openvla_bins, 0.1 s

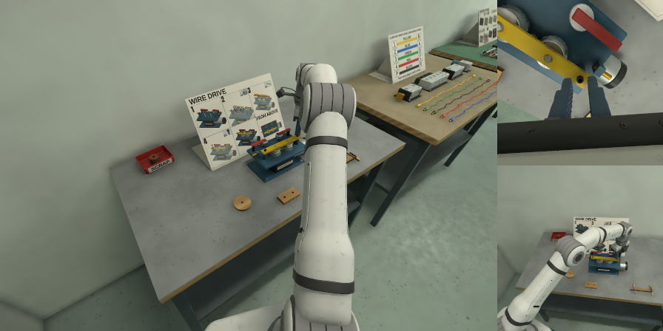R 197 -140 940, 0 72 69, 26 -67 69, 19. Base. Camera 696, 0 -73 -69

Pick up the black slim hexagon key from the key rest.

128 127 128 131 123 124 43 128 128 128
